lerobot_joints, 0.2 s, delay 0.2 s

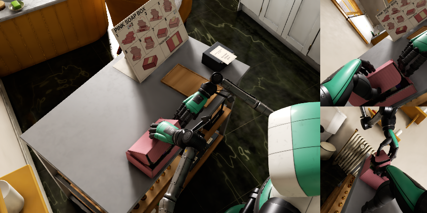R joints 34 30 -8 89 90 -85 -74, 525 -170 798, 13 39 -91, 5 92 40, 96, tips 15 -12 123, 21 102 125, 4 106 125, -13 107 122, -28 105 102. L joints 68 24 -67 113 17 -88 70, 537 -22 869, 22 -7 -97, -97 4 -23, 53, tips 15 -16 124, 21 -80 125, 4 -86 125, -13 -83 122, -27 -81 109. Torso joints 178. Base. Camera 172 475 1904, 36 -47 -81, -80 -60 -1
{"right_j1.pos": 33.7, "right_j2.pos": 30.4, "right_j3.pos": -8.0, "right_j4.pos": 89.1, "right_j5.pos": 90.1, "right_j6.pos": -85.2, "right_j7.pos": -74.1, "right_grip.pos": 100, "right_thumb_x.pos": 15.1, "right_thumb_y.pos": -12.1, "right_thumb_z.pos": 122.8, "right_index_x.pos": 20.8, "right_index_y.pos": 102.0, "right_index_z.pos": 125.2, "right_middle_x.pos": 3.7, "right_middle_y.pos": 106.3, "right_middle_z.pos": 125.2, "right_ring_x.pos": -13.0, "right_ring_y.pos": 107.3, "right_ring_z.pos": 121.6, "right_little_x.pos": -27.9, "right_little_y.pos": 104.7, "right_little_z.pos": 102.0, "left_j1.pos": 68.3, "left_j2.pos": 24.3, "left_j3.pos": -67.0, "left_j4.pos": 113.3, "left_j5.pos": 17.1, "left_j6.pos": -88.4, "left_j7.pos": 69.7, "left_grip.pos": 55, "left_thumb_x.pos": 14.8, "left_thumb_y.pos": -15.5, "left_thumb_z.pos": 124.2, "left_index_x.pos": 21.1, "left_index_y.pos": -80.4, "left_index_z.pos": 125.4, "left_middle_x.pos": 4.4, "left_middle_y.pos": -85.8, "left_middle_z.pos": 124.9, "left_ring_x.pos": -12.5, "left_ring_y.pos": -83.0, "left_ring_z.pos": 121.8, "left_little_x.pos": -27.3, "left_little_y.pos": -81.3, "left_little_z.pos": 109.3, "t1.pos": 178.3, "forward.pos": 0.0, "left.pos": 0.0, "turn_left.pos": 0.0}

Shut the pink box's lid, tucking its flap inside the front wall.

{"right_j1.pos": 34.3, "right_j2.pos": 30.6, "right_j3.pos": -9.8, "right_j4.pos": 88.6, "right_j5.pos": 87.7, "right_j6.pos": -85.2, "right_j7.pos": -73.6, "right_grip.pos": 90, "right_thumb_x.pos": 15.1, "right_thumb_y.pos": -12.3, "right_thumb_z.pos": 122.8, "right_index_x.pos": 22.0, "right_index_y.pos": 91.6, "right_index_z.pos": 127.5, "right_middle_x.pos": 4.0, "right_middle_y.pos": 92.2, "right_middle_z.pos": 126.5, "right_ring_x.pos": -12.2, "right_ring_y.pos": 106.8, "right_ring_z.pos": 121.4, "right_little_x.pos": -27.8, "right_little_y.pos": 104.0, "right_little_z.pos": 101.8, "left_j1.pos": 65.0, "left_j2.pos": 27.8, "left_j3.pos": -74.3, "left_j4.pos": 116.8, "left_j5.pos": 0.1, "left_j6.pos": -82.4, "left_j7.pos": 77.4, "left_grip.pos": 33, "left_thumb_x.pos": 15.8, "left_thumb_y.pos": -23.0, "left_thumb_z.pos": 123.9, "left_index_x.pos": 21.1, "left_index_y.pos": -73.9, "left_index_z.pos": 125.3, "left_middle_x.pos": 4.4, "left_middle_y.pos": -80.6, "left_middle_z.pos": 125.1, "left_ring_x.pos": -12.5, "left_ring_y.pos": -82.5, "left_ring_z.pos": 121.7, "left_little_x.pos": -27.6, "left_little_y.pos": -76.6, "left_little_z.pos": 109.3, "t1.pos": 177.2, "forward.pos": 0.0, "left.pos": 0.0, "turn_left.pos": 0.0}
